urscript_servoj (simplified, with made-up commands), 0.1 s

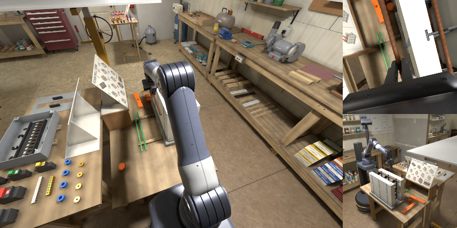R joints 0 51 54 -1 57 2, 710 -4 373, 31 -1 -95, -3 -100 0, 12. Torso joints 574. Base. Head -20 47. Camera 17 126 920, 64 -24 -73, -35 -94 0
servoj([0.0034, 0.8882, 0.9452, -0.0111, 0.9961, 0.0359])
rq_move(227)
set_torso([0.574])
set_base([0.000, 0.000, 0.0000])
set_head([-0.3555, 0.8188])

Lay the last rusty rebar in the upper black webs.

servoj([0.0739, 0.8835, 0.8875, 0.0117, 1.0520, -0.0415])
rq_move(255)
set_base([0.000, 0.000, -0.0004])
